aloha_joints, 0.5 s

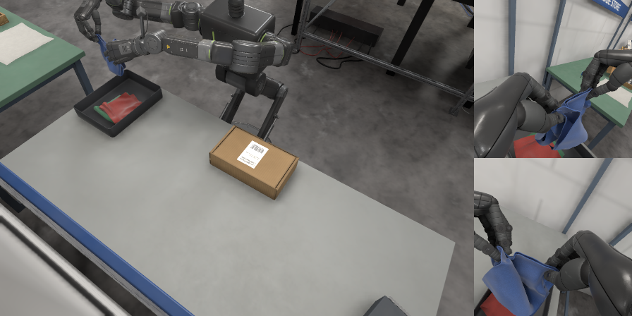R joints 90 69 -35 105 84 -92 39, 467 -350 1175, 17 28 -95, 98 -6 16, 0, tips 15 38 125, 22 50 126, 2 48 126, -13 47 122, -28 49 109. L joints 123 5 -99 82 100 -21 78, 473 -255 1165, -24 -76 -60, -90 40 -15, 0, tips 16 -36 126, 21 -52 126, 4 -51 125, -13 -47 121, -27 -49 109. Torso joints 233. Base. Camera 1081 671 1883, -51 -31 -80, -55 83 3
[2.152, 0.089, -1.736, 1.437, 1.753, -0.372, 1.355, 0.00, 0.016, -0.036, 0.126, 0.021, -0.052, 0.126, 0.004, -0.051, 0.125, -0.013, -0.047, 0.121, -0.027, -0.049, 0.109, 1.569, 1.210, -0.617, 1.836, 1.469, -1.604, 0.687, 0.00, 0.015, 0.038, 0.125, 0.022, 0.050, 0.126, 0.002, 0.048, 0.126, -0.013, 0.047, 0.122, -0.028, 0.049, 0.109, 0.233, 0.000, 0.000, 0.000]

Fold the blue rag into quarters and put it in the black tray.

[2.270, 0.098, -1.835, 1.506, 1.693, -0.294, 1.589, 0.00, 0.020, -0.073, 0.107, 0.019, -0.030, 0.117, 0.005, -0.042, 0.120, -0.013, -0.047, 0.121, -0.027, -0.049, 0.109, 1.697, 1.117, -0.632, 1.725, 1.471, -1.749, 0.551, 0.00, 0.019, 0.072, 0.108, 0.019, 0.031, 0.117, 0.005, 0.038, 0.121, -0.013, 0.047, 0.122, -0.028, 0.049, 0.109, 0.232, 0.000, 0.000, 0.000]
